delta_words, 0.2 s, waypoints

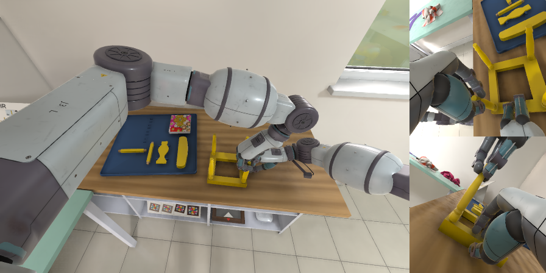R 195 649 430, -57 82 4, -82 -57 4, 19, tips 21 38 153, 30 77 154, 6 78 155. L 170 528 370, 16 99 4, 95 -16 25, 0, tips 23 -49 152, 34 -74 154, 8 -65 153. Base. Head 6 46. Camera 684, 0 72 70, 100 0 0

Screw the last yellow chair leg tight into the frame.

R down 7 tipnear 1 tipright 1 close 15t500500500i500500500m501491497 L left 1 away 3 tipaway 0 open 14t499510501i500498500m501489502 B500500500
